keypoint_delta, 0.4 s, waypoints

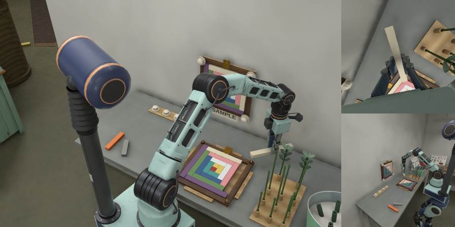R 399 1109 1060, 1 100 0, 24 -1 -97, 22. Base. Camera 1205, -2 65 76, 100 3 0

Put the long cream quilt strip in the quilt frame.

R404501443485500484512500519 B500500500
